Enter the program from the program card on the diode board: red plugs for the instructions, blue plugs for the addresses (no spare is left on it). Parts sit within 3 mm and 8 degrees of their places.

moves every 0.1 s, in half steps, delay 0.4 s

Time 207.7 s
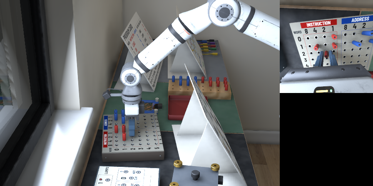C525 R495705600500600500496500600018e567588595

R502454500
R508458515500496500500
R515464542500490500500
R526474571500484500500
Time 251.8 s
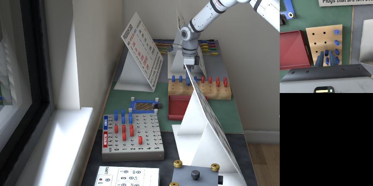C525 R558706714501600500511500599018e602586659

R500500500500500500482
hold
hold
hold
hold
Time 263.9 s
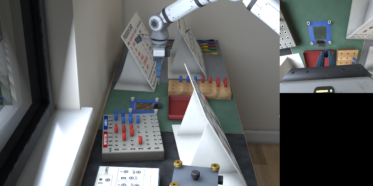C525 R521684683501600500504500600012e588579638

R451500400
R453502402500494500500
R458506413
R466512426500496500500
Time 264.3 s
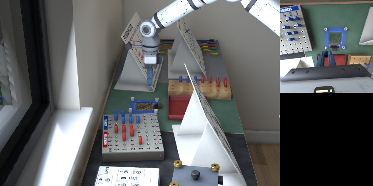C525 R512684663500600500500500600012e583577628

R476516449
R485516470
R493510487
hold
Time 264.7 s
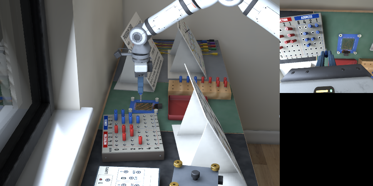C525 R502685642501600500497500600012e577578616

hold
hold
hold
hold
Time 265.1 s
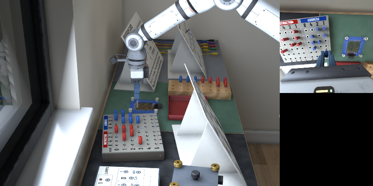C525 R500688638501600500496500600012e575580614

R502526500
R502548500
R500554500
R498542500
R500538500
R500542500
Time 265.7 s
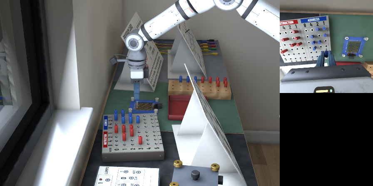C525 R500691638501600500496500600012e574582615

R500538500
R500528500
R500514500
hold
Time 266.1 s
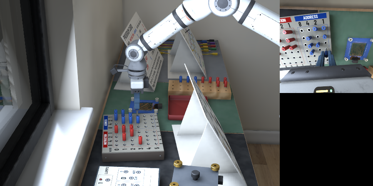C525 R500700638501600500496500600012e571587616

hold
R500500500
hold
hold
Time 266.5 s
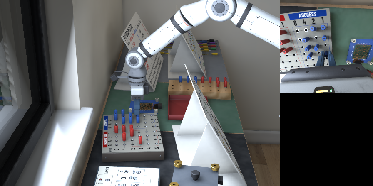C525 R500705638501600500496500600012e570590616

hold
R500500500500500500510
R500500500500500500506
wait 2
R500492500
R500478500
R502464500
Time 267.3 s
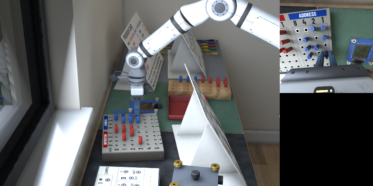C525 R500705638501600500496500600022e570590616

R502456500
R511458507
R531464526
R557474547
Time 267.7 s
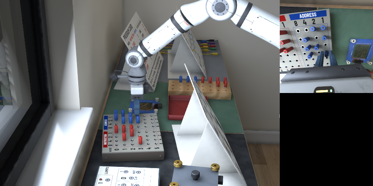C525 R499702638500600500496500600018e571587615

R577484565500502500500
R590494573500504500500
R594500575500504500500
R596500576500504500500
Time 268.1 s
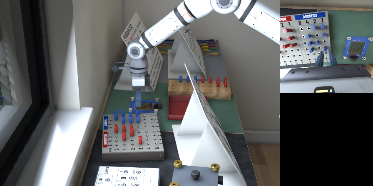C525 R502695640500600500496500600018e574582616

R596502576500504500500
R596502576500504500500
R594502575500506498500
R594500575
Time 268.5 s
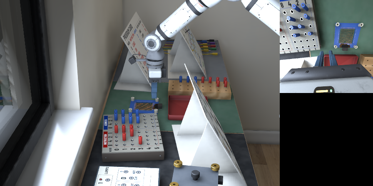C525 R522693656500600500498500600018e586572626

R594500575500504498500
R594500575502506500500
R596502574
R594500573500504500500
